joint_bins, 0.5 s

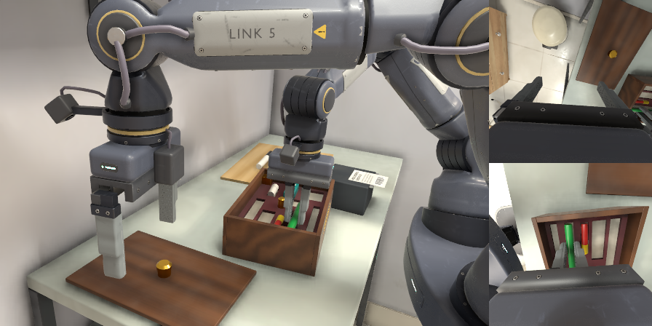R joints -20 49 33 87 -40 69 -20, 416 87 81, 0 3 -100, 100 -5 0, 14. L joints 4 36 -12 54 -13 86 -13, 562 379 177, 0 0 -100, 0 -100 0, 110. Torso joints 369. Base. Camera 361 717 416, 23 -91 -35, -96 -26 5

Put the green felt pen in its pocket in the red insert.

128 128 128 129 128 127 128 26 128 128 128 128 128 128 128 255 128 128 128 128
